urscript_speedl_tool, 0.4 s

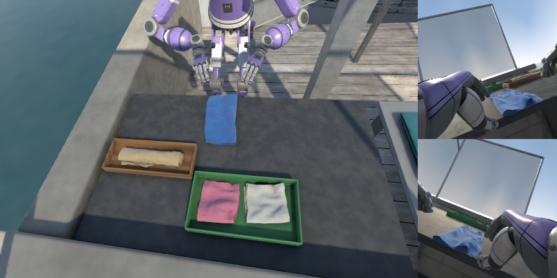R -91 785 841, 22 71 -67, -10 -67 -74, 41, tips 15 19 124, 21 75 125, 4 75 125, -13 76 122. L 93 786 819, -45 69 -57, 10 67 74, 49, tips 14 -15 125, 21 -79 126, 4 -79 126, -13 -79 122. Base. Camera 1647, -9 85 52, 99 11 0

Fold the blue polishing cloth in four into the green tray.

speedl(in_tool([0.000, 0.000, 0.000, 0.00, 0.00, 0.00]), a=5) # right
rq_move(146) # right
set_thumb([0.000, 0.000, 0.000]) # right
set_index([0.000, 0.000, 0.000]) # right
set_middle([0.000, 0.000, 0.000]) # right
set_ring([0.000, 0.000, 0.000]) # right
speedl(in_tool([0.007, 0.004, 0.016, 0.03, 0.03, 0.14]), a=5) # left
rq_move(115) # left
set_thumb([0.002, 0.006, 0.000]) # left
set_index([0.000, -0.005, 0.000]) # left
set_middle([0.000, -0.007, 0.000]) # left
set_ring([0.000, -0.006, 0.000]) # left
set_base([0.000, 0.000, 0.000])
